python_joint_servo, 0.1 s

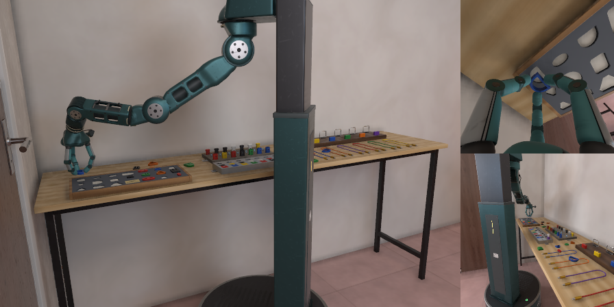R joints -22 51 50 -31 -75 -128, 653 169 62, 0 0 -100, -88 48 -1, 28, tips 0 -22 153, 19 11 153, -21 12 152. Torso joints 615. Base. Camera -294 1246 426, 30 -92 -24, -95 -31 -3
arm.servo_j([-0.380, 0.882, 0.872, -0.546, -1.303, -2.233])
arm.gripper.move(0.028)
arm.move_thumb(0.000, -0.022, 0.153)
arm.move_index(0.019, 0.011, 0.153)
arm.move_middle(-0.021, 0.012, 0.152)
torso.move(0.615)
base.move(0.000, 0.000, 0.000)

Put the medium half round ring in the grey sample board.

arm.servo_j([-0.374, 0.887, 0.801, -0.538, -1.241, -2.218])
arm.gripper.move(0.013)
arm.move_thumb(0.000, -0.020, 0.152)
arm.move_index(0.017, 0.010, 0.152)
arm.move_middle(-0.019, 0.011, 0.152)
